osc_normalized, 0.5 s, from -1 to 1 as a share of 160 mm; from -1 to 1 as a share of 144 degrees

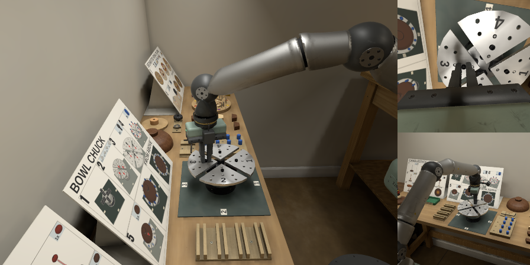R 702 -84 106, 0 1 -100, -98 -22 0, 9. Base. Camera 715 540 556, 1 -87 -50, -100 0 -2

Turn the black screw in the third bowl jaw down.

[0.001, 0.001, -0.002, -0.001, 0.001, -0.419, 1.00, 0.000, 0.000, 0.000]
